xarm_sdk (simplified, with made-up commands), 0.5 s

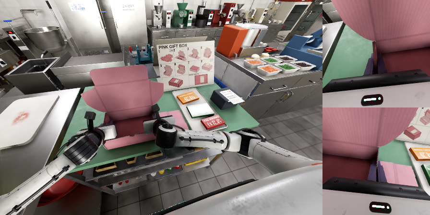R 523 -88 24, 83 -3 -56, -4 -100 0, 3. L 535 151 27, 81 -3 -59, -4 -100 0, 9. Base. Head -15 46. Camera 146 -21 478, 67 -19 -72, -27 -96 0
right.set_servo_cartesian([522.6, -88.4, 23.9, -179.8, -55.8, -2.2])
right.set_gripper_position(17)
left.set_servo_cartesian([535.1, 151.1, 26.5, -179.5, -53.7, -2.5])
left.set_gripper_position(60)
base.move(0.0, 0.0, 0.0)
head.move(-15.4, 45.8)

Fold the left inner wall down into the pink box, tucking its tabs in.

right.set_servo_cartesian([522.5, -88.5, 16.0, -179.9, -56.4, -2.0])
right.set_gripper_position(0)
left.set_servo_cartesian([536.0, 150.8, 25.4, -178.9, -54.3, -3.0])
left.set_gripper_position(159)
base.move(0.0, 0.1, 0.0)
